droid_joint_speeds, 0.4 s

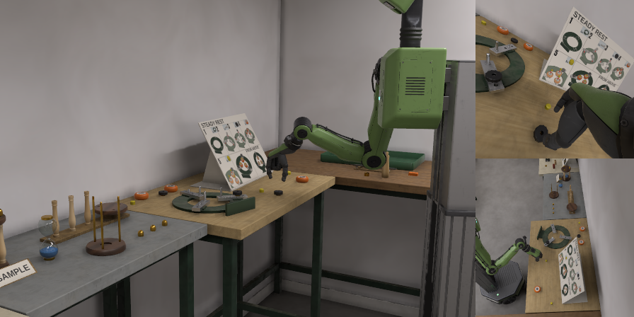R joints 1 24 117 -90 45, 460 -316 73, 1 2 -100, 78 -62 -1, 32, tips 15 14 125, 15 79 126, 6 43 74, -10 40 66. Torso joints 816. Base. Camera 377 1797 537, 11 -98 -18, -99 -11 1

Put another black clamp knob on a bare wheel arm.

[-0.09, 0.09, 0.10, -0.04, 0.11, 0.67, -0.001, -0.014, 0.002, -0.001, 0.016, 0.002, 0.000, 0.001, 0.004, 0.000, -0.001, 0.004, 0.000, 0.000, 0.000, 0.000]
